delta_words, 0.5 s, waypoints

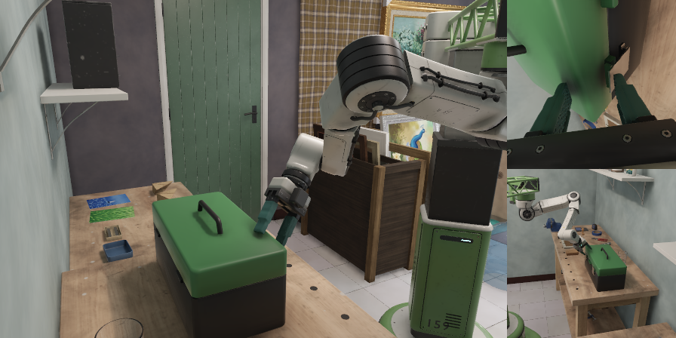R 36 361 751, -43 71 -56, 67 67 33, 56. Camera 533, 0 27 96, 100 1 0

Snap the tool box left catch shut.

R up 32 away 30 tipaway 1 tipright 2 open 38
